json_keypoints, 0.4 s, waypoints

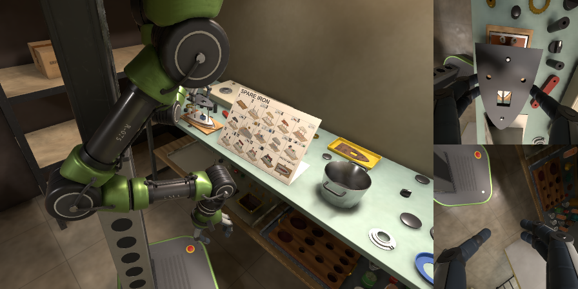R 161 -216 42, 31 1 -95, 95 4 31, 49, tips 0 -34 146, 12 32 147, -12 32 147. L 319 547 139, 0 -1 -100, 90 43 -1, 78, tips 0 47 145, 12 -50 147, -12 -47 147. Base. Camera -28 -694 775, 28 76 -59, 95 -31 4
{"right": {"points": [124.3, -217.5, 155.8, 128.2, -217.7, 31.0, 194.1, -215.1, 52.3], "thumb": [0.0, -33.9, 145.8], "index": [11.5, 32.5, 146.7], "middle": [-11.5, 32.5, 146.7]}, "left": {"points": [319.1, 549.0, 258.7, 363.2, 568.3, 138.4, 274.8, 526.1, 139.1], "thumb": [0.0, 46.8, 145.0], "index": [11.5, -49.6, 146.6], "middle": [-11.5, -46.9, 146.6]}, "base": [0.0, 0.0, 0.000]}

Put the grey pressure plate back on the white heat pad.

{"right": {"points": [124.3, -217.6, 155.8, 128.2, -217.7, 30.9, 194.2, -215.1, 52.3], "thumb": [0.0, -34.2, 145.9], "index": [11.5, 32.8, 146.7], "middle": [-11.5, 32.8, 146.7]}, "left": {"points": [318.6, 548.4, 208.6, 355.9, 564.4, 88.2, 280.9, 528.6, 88.9], "thumb": [0.0, 16.0, 139.3], "index": [11.5, -22.5, 144.5], "middle": [-11.5, -19.9, 143.5]}, "base": [-0.1, 0.1, 0.000]}
